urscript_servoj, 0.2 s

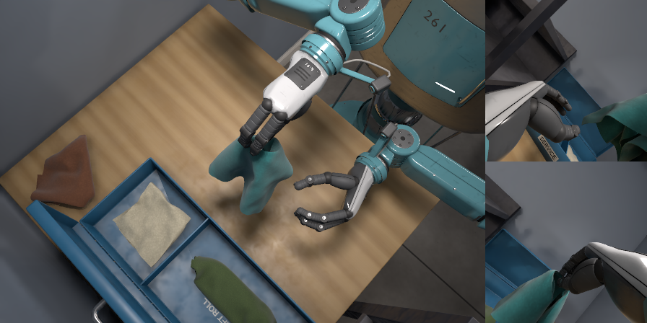R joints 70 30 -64 130 2 -100 68, 520 -101 1213, 64 -2 -77, 77 -2 64, 1, tips 15 41 124, 21 58 125, 4 56 126. L joints 50 23 -94 106 131 80 9, 497 -4 1058, 71 -70 5, -70 -71 -1, 32, tips 15 -23 124, 21 -70 125, 4 -71 125. Torso joints 389. Base. Camera 682 18 1773, -22 -20 -96, -69 72 1
servoj([1.2280, 0.5232, -1.1158, 2.2653, 0.0409, -1.7420, 1.1933]) # right
rq_move(254) # right
set_thumb([0.015, 0.041, 0.124]) # right
set_index([0.021, 0.058, 0.125]) # right
set_middle([0.004, 0.056, 0.126]) # right
servoj([0.8790, 0.3989, -1.6327, 1.8511, 2.2938, 1.3978, 0.1555]) # left
rq_move(170) # left
set_thumb([0.015, -0.023, 0.124]) # left
set_index([0.021, -0.070, 0.125]) # left
set_middle([0.004, -0.071, 0.125]) # left
set_torso([0.389])
set_base([0.000, 0.000, 0.0000])

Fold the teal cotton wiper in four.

servoj([1.2319, 0.4963, -1.1293, 2.2484, 0.0119, -1.7896, 1.2029]) # right
rq_move(255) # right
set_thumb([0.017, 0.058, 0.117]) # right
set_index([0.020, 0.048, 0.121]) # right
set_middle([0.005, 0.049, 0.122]) # right
servoj([0.8637, 0.3000, -1.6109, 1.7817, 2.3026, 1.5128, 0.1295]) # left
set_thumb([0.015, -0.024, 0.125]) # left
set_middle([0.004, -0.070, 0.125]) # left
set_base([0.000, 0.000, 0.0002])
